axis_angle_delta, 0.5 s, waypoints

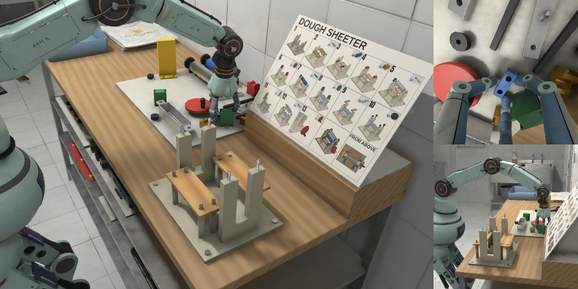R 633 -50 27, 0 11 -99, -3 -99 -11, 35, tips 0 -25 146, 22 13 147, -22 13 147. Base. Camera 13 -978 660, 46 69 -56, 84 -54 2

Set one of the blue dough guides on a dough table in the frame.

position: 0.0 0.0 0.0; gripper: 2.2; thumb: 0.0 0.2 0.0; index: -0.7 -0.4 0.0; middle: 0.7 -0.5 0.0
base: 0.0 0.0 0.0
